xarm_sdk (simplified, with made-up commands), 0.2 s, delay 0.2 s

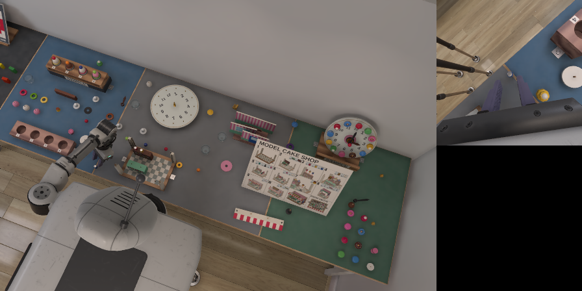R 425 370 57, -41 23 -88, 50 87 0, 31. Base. Camera 101 -257 1643, 34 9 -94, 34 -94 3
arm.set_servo_cartesian([424.8, 369.7, 56.5, -180.0, -28.1, 150.2])
arm.set_gripper_position(236)
base.move(0.0, 0.0, 0.0)

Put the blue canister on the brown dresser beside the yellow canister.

arm.set_servo_cartesian([412.8, 378.9, 28.0, -179.9, -28.1, 150.2])
base.move(0.0, -0.2, 0.0)
